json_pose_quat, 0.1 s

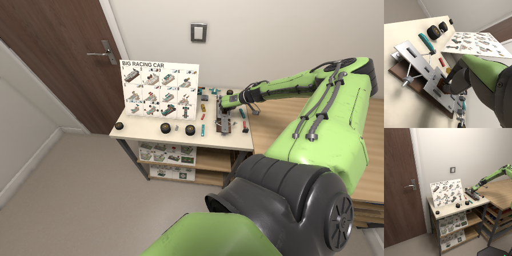R 444 -541 68, 34 -25 -91, 67 74 5, 0, tips 14 36 125, 16 58 126, 7 43 74, -10 40 66. Base. Head -38 52. Camera 106 -44 631, 49 -38 -79, -61 -79 0
{"arm": {"position": [0.444, -0.541, 0.068], "rotation": [0.208, 0.358, 0.908, -0.056], "gripper": 0.000, "thumb": [0.014, 0.036, 0.125], "index": [0.016, 0.058, 0.126], "middle": [0.007, 0.043, 0.074], "ring": [-0.010, 0.040, 0.066]}, "base": [0.000, 0.000, 0.000], "head": [-0.662, 0.909]}

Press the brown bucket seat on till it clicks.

{"arm": {"position": [0.444, -0.540, 0.068], "rotation": [0.207, 0.359, 0.908, -0.060], "thumb": [0.015, 0.036, 0.124]}}
